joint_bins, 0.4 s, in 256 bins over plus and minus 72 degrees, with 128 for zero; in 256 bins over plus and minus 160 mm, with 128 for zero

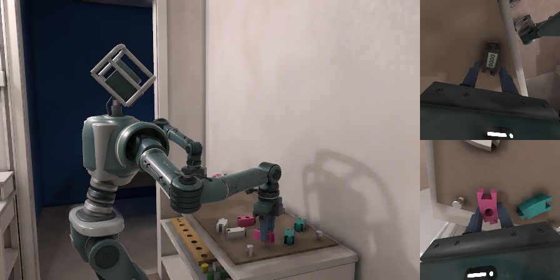R joints -19 75 21 101 -104 95 -104, 342 -525 56, 0 0 -100, 95 32 0, 32. L joints 92 17 -104 105 89 -76 130, 382 12 51, 0 0 -100, -67 74 0, 44. Torso joints 398. Base. Camera -369 -1279 512, 54 83 -14, 84 -54 0

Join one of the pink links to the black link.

131 130 130 141 133 135 151 52 132 138 131 131 132 124 111 101 128 128 128 128
